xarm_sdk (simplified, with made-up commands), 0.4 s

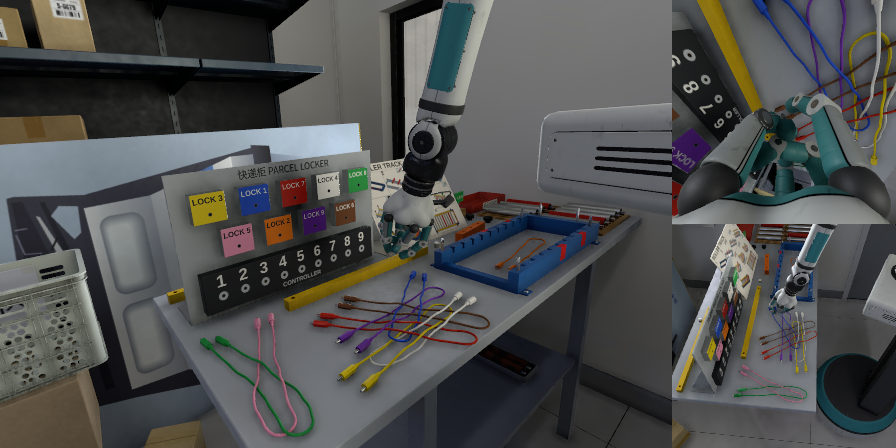R 527 214 120, 33 16 -93, -71 69 -13, 19, tips 0 13 128, 16 -5 147, -14 -19 83, 11 -12 105, -16 -5 147. Base. Camera -134 502 386, 94 -23 -27, -25 -97 -7
arm.set_servo_cartesian([527.4, 213.8, 120.3, -172.1, 19.9, -131.4])
arm.set_gripper_position(101)
arm.move_thumb(0.0, 12.6, 127.7)
arm.move_index(15.5, -5.0, 146.6)
arm.move_middle(-14.4, -18.6, 82.5)
arm.move_ring(10.6, -12.1, 105.1)
arm.move_little(-15.5, -5.1, 146.6)
base.move(0.0, 0.0, 0.0)

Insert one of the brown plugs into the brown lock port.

arm.set_servo_cartesian([529.7, 221.4, 115.2, -182.2, 18.0, -161.4])
arm.set_gripper_position(165)
arm.move_thumb(0.0, 27.7, 106.4)
arm.move_index(15.2, -5.0, 146.4)
arm.move_middle(-12.1, -16.9, 93.4)
arm.move_ring(12.3, -17.4, 93.2)
arm.move_little(-15.2, -5.0, 146.4)
base.move(0.0, 0.1, 0.0)
